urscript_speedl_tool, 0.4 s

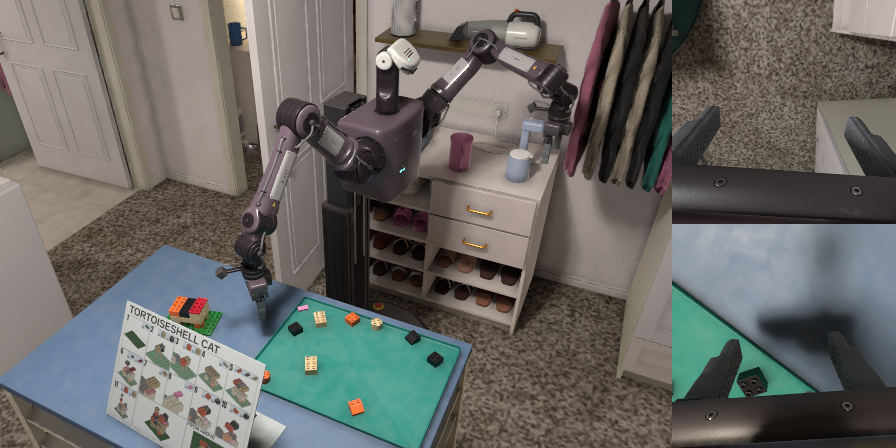R -251 1106 1196, 0 100 0, -35 0 94, 76. L 691 898 1687, 0 100 0, 57 0 82, 110. Base. Camera 2036, -2 57 82, 100 3 0

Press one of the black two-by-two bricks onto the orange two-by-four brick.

speedl(in_tool([-0.162, -0.095, 0.040, 0.00, 0.00, -0.55]), a=5) # right
rq_move(80) # right
speedl(in_tool([0.000, 0.000, 0.000, 0.00, 0.00, 0.00]), a=5) # left
rq_move(0) # left
set_base([0.000, 0.000, 0.000])
